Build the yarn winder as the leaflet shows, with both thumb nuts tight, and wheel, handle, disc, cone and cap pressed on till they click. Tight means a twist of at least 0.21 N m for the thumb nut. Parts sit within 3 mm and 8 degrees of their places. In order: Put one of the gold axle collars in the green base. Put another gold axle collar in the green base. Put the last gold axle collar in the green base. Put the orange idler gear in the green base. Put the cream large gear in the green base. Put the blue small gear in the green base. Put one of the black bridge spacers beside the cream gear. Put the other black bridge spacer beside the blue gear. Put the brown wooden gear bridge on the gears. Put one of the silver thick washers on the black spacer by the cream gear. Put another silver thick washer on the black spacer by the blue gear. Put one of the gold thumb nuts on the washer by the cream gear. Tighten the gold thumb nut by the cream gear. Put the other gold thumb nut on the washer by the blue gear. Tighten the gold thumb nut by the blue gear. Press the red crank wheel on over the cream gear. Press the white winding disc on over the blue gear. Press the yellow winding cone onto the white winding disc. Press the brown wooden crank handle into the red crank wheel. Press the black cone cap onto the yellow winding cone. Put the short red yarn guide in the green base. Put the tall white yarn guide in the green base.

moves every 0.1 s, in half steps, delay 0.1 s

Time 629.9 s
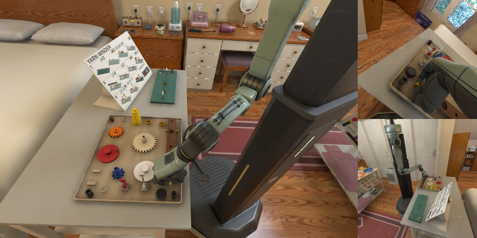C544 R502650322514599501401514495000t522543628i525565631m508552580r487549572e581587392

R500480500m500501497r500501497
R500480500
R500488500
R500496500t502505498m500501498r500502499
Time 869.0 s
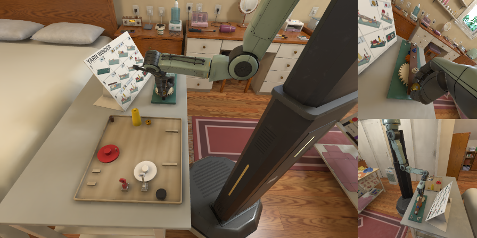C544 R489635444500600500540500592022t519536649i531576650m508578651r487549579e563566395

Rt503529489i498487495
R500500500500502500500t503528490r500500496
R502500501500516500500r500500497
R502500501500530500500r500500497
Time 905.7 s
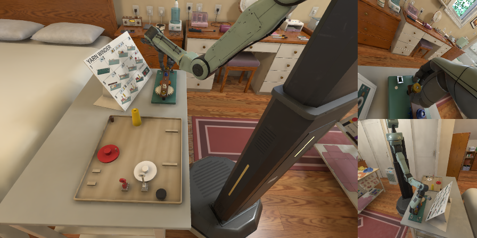C544 R490635512500600499559501581033t520530649i531582650m508582650r487549577e538590428

R501500496502424501500
R503500497502428501500
R501502498502430501500
R500502500500432503500
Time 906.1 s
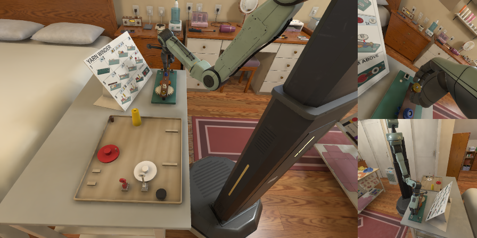C544 R490635512501600500504500600033t520530649i531582650m508582650r487548579e550598421

R503500500499434502500
R503498500499436502500
R503500500500436503500
R502500501500436503500
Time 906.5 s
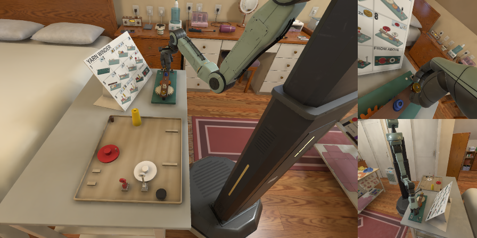C544 R490635511501600500455501589033t520530649i531582650m508582650r487548579e557600420

R503500500499438502500
R502500501499438502500
R502502501499436502500
R502500501499432502500
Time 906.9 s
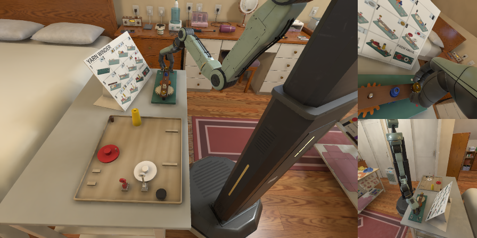C544 R490635511500600501418500557033t520530649i531582650m508582650r487548580e560599426

R502498501497430500500
R502498501497428500500t500501500i500498500
R502500501497424500500t500507499i499496499m500498500r500500499
R502500501497422500500t500502500i500497500m500499500r500500501
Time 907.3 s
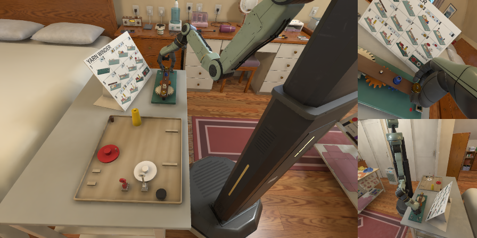C544 R491635511500600501400500507033t520530649i531582650m508582650r487548580e558593438

R503498503498426499500t500504500i500495500m500496500
R502496501498428499500t500503500i500496500m500496500r500500501
R500496500497440500500t500504500i500494500m501500500
R500498500497490500500t500504500
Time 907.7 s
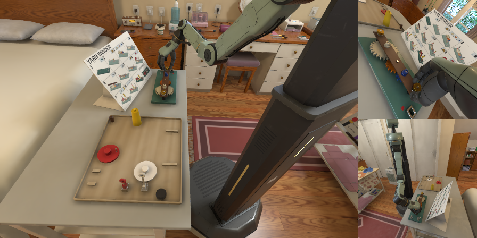C544 R491635512500600500416500446023t520535649i531576650m508578650r487548580e550578456

R500500500500544500500t500503499i500498499m500498499r500500499
R501500498500568500500t501515495i498493497m499491497r500500497
R500498497500576500500t503526490i498488495m499486495r500500496
R498500499500578500500t503528489i498486495m499484494
